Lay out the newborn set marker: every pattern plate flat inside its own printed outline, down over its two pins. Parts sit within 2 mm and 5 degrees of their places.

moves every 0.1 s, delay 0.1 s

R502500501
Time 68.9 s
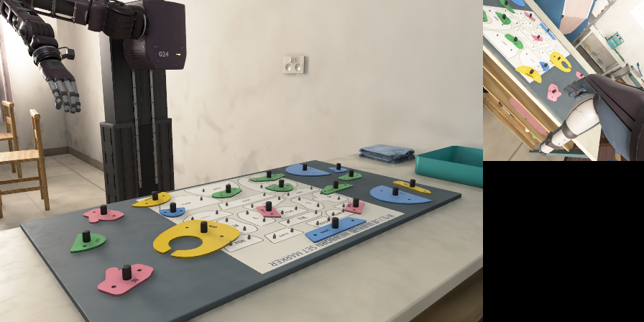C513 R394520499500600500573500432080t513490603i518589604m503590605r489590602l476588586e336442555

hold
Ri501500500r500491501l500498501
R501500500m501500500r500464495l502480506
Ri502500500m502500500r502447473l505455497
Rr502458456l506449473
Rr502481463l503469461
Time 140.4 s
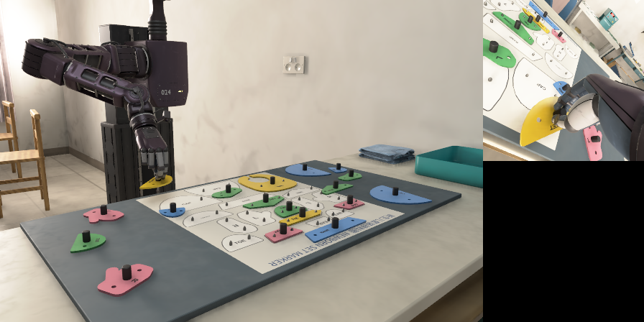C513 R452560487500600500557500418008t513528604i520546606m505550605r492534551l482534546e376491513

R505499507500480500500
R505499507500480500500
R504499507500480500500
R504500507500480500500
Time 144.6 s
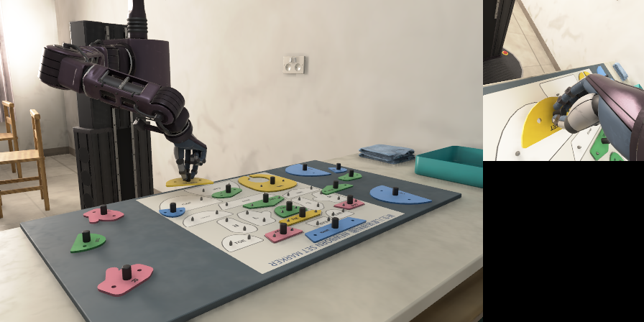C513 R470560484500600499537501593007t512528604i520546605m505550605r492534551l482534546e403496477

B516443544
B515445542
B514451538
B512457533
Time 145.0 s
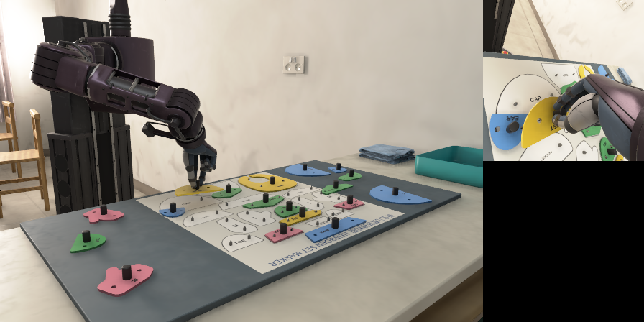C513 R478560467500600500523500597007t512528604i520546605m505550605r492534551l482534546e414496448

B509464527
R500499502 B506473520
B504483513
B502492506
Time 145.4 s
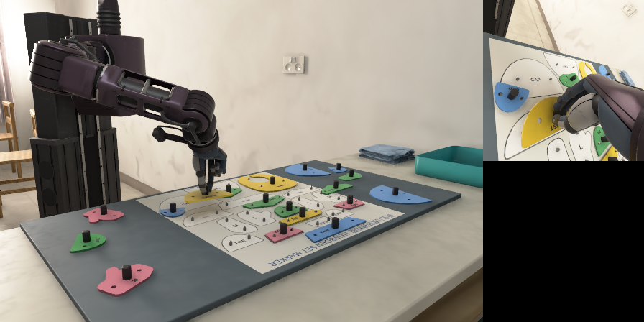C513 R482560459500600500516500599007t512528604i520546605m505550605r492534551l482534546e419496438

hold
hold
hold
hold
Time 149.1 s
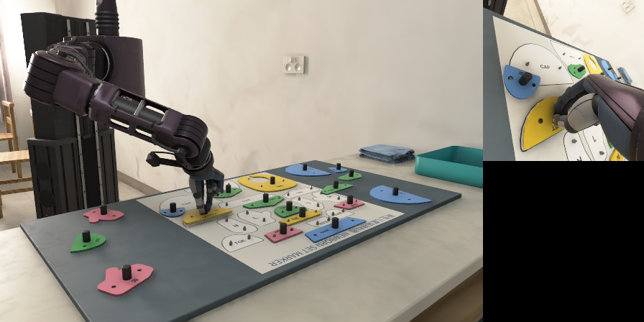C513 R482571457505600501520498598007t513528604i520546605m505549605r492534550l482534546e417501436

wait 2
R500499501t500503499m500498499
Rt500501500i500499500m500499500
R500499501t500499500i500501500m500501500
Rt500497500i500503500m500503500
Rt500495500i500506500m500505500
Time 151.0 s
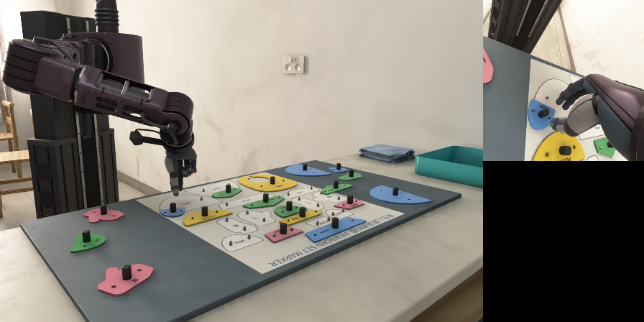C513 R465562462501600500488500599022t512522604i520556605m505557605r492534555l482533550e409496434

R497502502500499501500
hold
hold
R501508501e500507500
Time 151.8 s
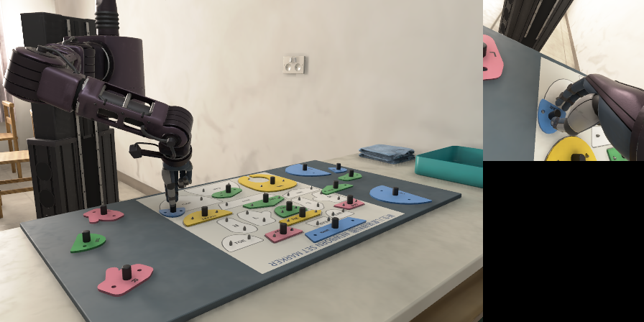C513 R464569462500600500484500599015t513525604i520552605m505553605r492534555l482533550e410500434

R500504501t500503500i500495500m500495500
R500502500t500503500i500494500m500495500
Rt500499500i499494500m500499500
R500500501t500502499i499498499m500499499
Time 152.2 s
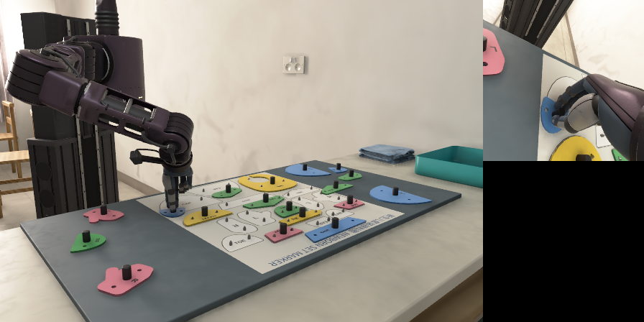C513 R464571463500600500484500599008t513527604i521547606m505548606r492534555l482533550e410501435

Rt501506498i499498498m500497498r500500498l501501498
Rt501506499i499500499l501500498
Rm500498499r500500497
Rt500504499l500500498
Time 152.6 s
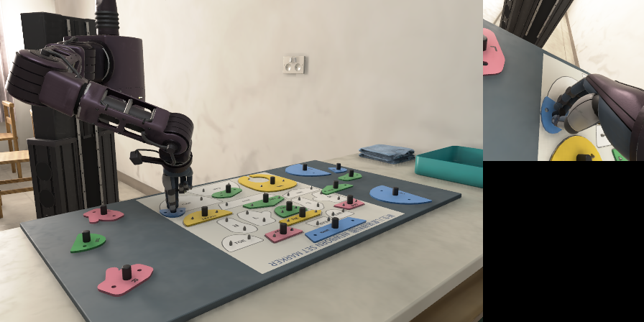C513 R464571463500600500485500599007t513527604i520546605m505548605r492534554l482533549e410501435

Ri500497499r499500498
R500499501
R500494501
R500488500500501500500
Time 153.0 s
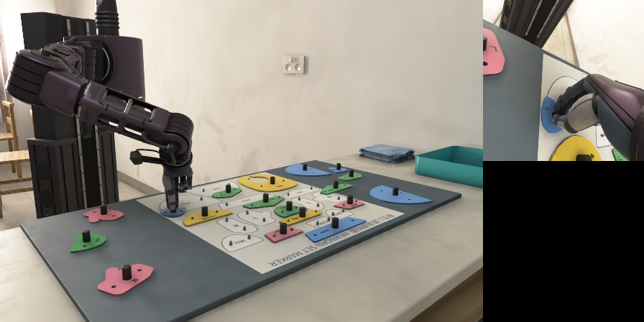C513 R464571463500600500484500599008t513527604i520546606m505548605r491534551l482533547e410500434

R501481498500503500500
R502477495500507500500
R505479490500512500500
R508484486500517500500
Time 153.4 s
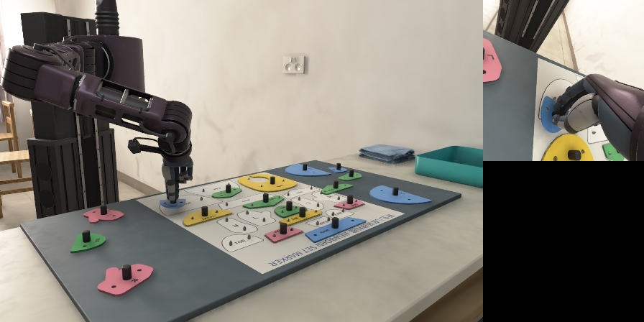C513 R464564461500600500489500599007t513527604i520546606m505548605r491534551l482533547e408498434

R509491484500519500500
R509495483500520500500
R509498483500520500500
R509499484500520500500
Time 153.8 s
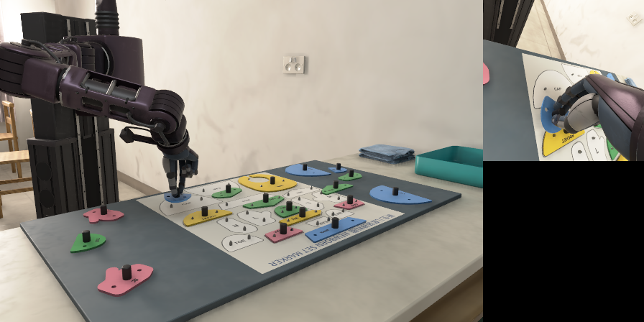C513 R468559453500600500519500598007t513527604i520546606m505548605r491534551l482533547e403497433

R509500484500520500500
R509500484500519500500e497497499
R509500483499519500500
R509499483499520500500
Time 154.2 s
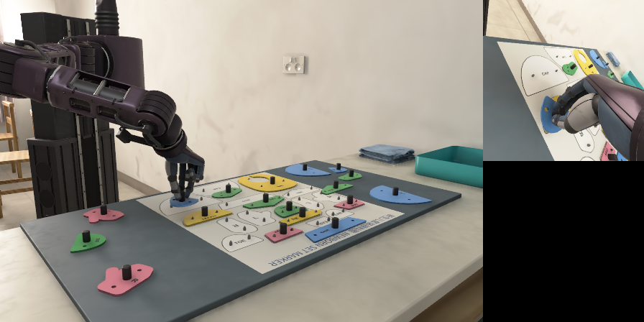C513 R472560446500600501546500589007t513527604i520546606m505548605r491534551l482533547e402496433

R509499483500520500500
R509499483500520500500
R509500483499520500500
R509500484499519500500
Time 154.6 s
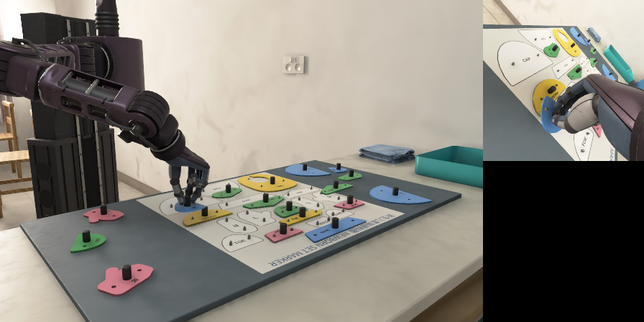C513 R475559439499600501567500574007t513527604i520546606m505548605r491534551l482533547e400496433

R509499484500519499500
R509499484500520499500
R509500484499520500500
R509499484499519500500
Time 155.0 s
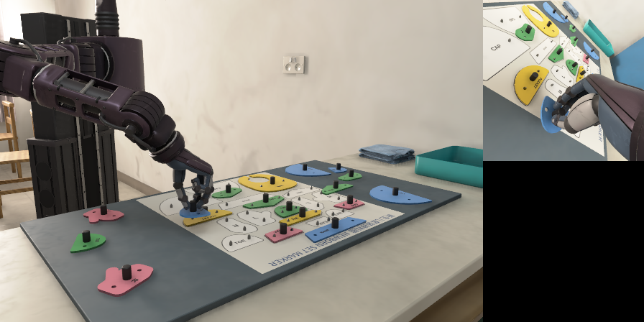C513 R479559432500600501585500552007t513527604i520546606m505548605r491534551l482533547e399496433

R509499483500519500500e503495500
R509499483500520500500
R509499484499520500500
R509500484499520500500
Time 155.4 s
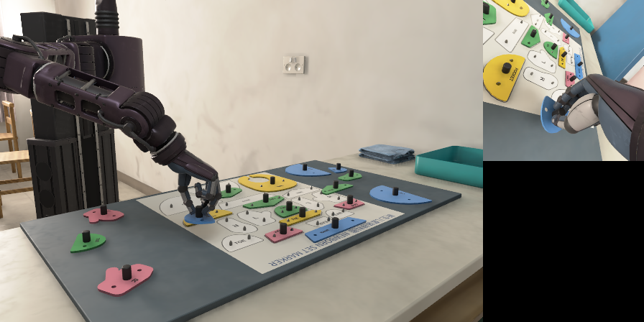C513 R483559424500600501597500526007t513527604i520546606m505548605r491534551l482533547e401495433

R509499484500519500500
R509499483500520500500
R509499484499520500500
R509499484499520500500
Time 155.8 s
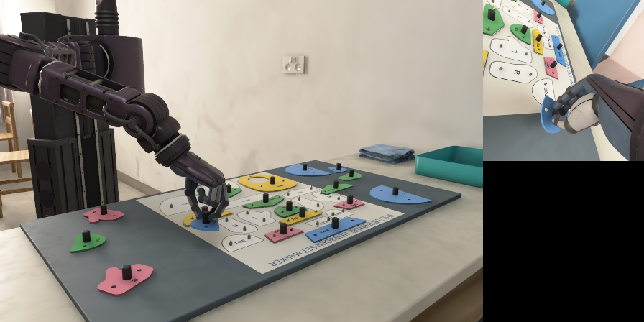C513 R487560417499600501600501497007t513527604i520546606m505548605r491534551l482533547e404494433

R509499484500519500500
R509499483500520499500
R509499483499520499500
R509499483499520500500
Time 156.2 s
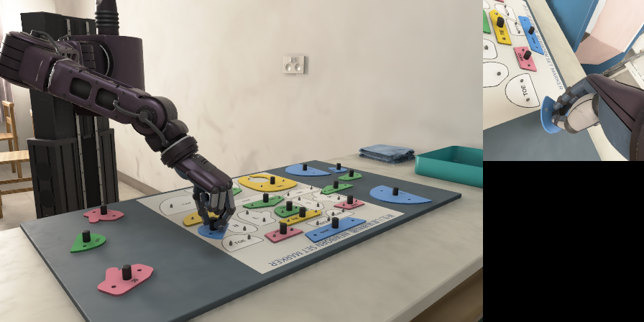C513 R491560409500600500594500466007t513527604i520546606m505548605r491534551l482533547e410493434

R509499484500520500500
R508500484500520500500
R507499487500517500500t499504499m500498500r500501499l500501499
R505499491500512500500
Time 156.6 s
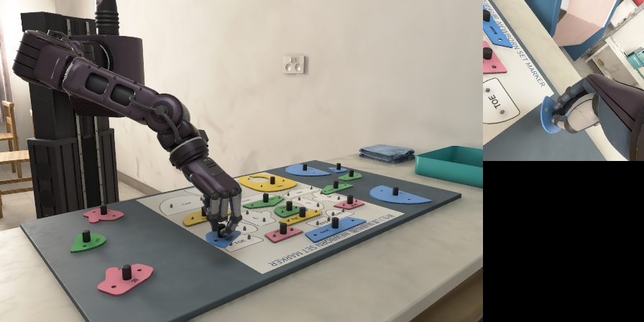C513 R495560401500600500581500441007t513527604i520546606m505548605r491534551l482533547e417493435

R503499496499506500500
Rm500497499
hold
R499499501
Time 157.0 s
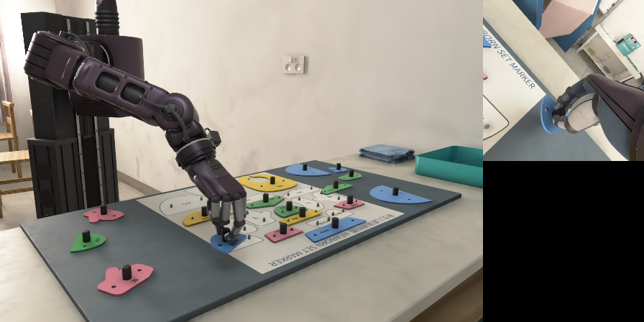C513 R496560399500600500576500435007t512527604i520546606m505549606r491535551l482534546e418493436

hold
hold
B502504499
B504510497
B507518494
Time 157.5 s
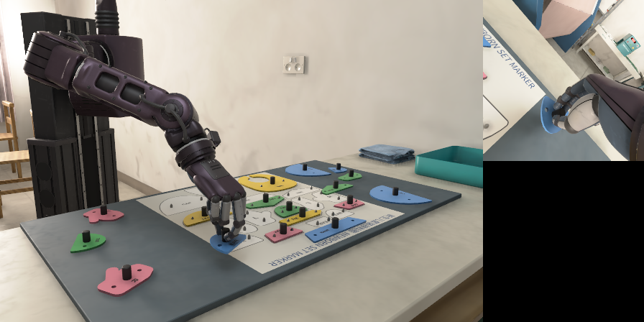C513 R496560399500600500576500435007t512527604i520546605m505549606r491535551l482534546e419493436

B511526492
B514533490
B517539489
B519545487
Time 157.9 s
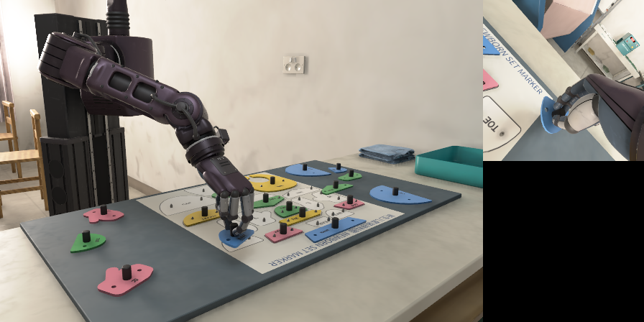C513 R501559406500600500574500433007t512527604i520546605m505549606r491535551l482534546e426493447

B522550485
B524555483
Rt501504499m500497498 B526559482
B527561481
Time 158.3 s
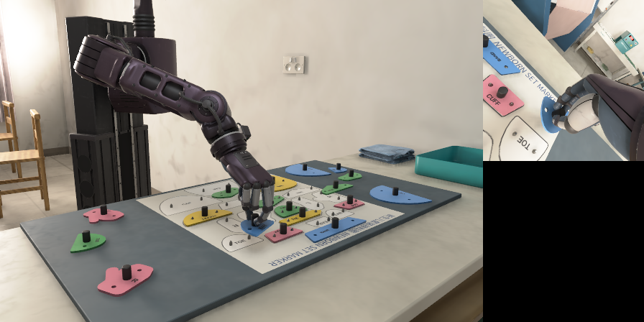C513 R510559417500600500571500430007t512527604i520546605m505549606r491535551l482534546e435493459

B528564480
B529566480
B529567480
B529566480
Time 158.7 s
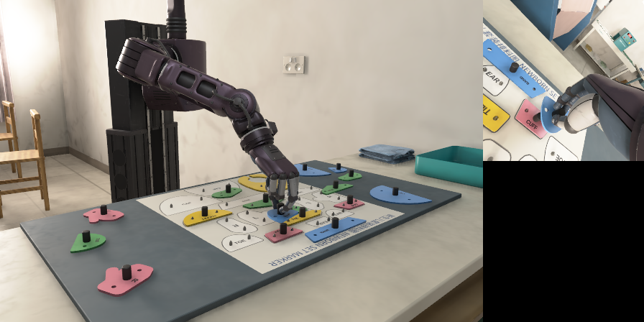C513 R525559433500600500566500425007t513527604i520546605m505548605r491535551l482534546e455493482

B529565480
B528563481
B526561482
B525557483
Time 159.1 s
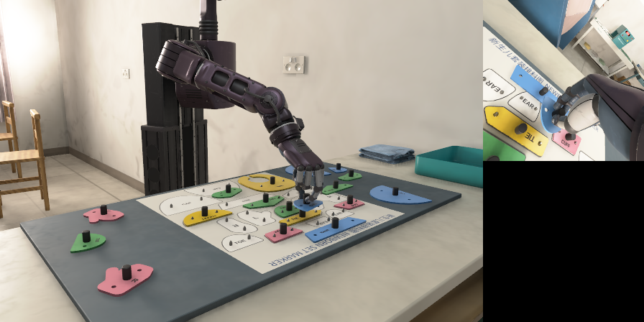C513 R539560447500600500562500422007t513527604i520546605m505548605r491535551l482534546e472493500

B523553484
B521548485
B518543487
B516536489
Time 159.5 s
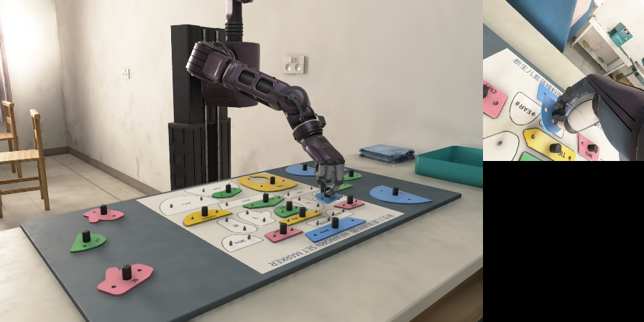C513 R550560456500600500559500419007t513527604i520546605m505548605r491535551l482534546e482493510

B513529491
B510523493
B506515495
B503508498
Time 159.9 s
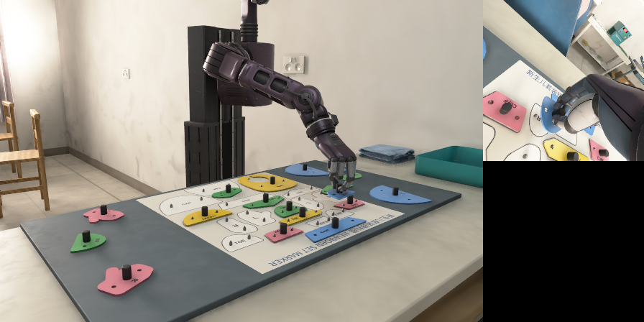C513 R557560462500600500556500417007t513527604i520546605m505548605r491535551l482534546e491493518

hold
hold
hold
hold
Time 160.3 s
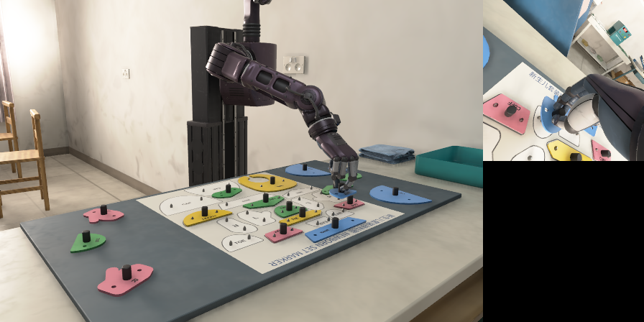C513 R558560463500600500556500417007t513527604i520546605m505548605r491535551l482534546e492493519

R500501502
R498511499499503501500
R496521496499505502500
R497520497
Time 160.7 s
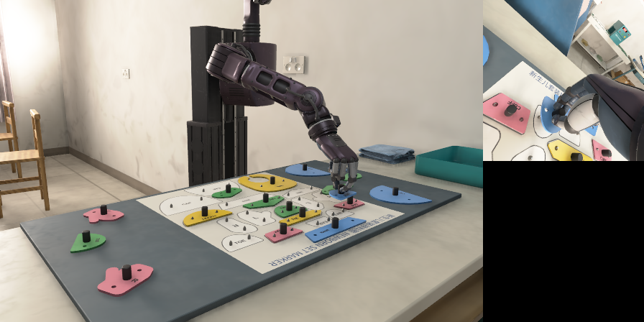C513 R557563463499600499554500416007t513527604i520546605m505548605r491535551l482534546e494495519

R498514500500501501500
R499509501
R500506501
R500506501
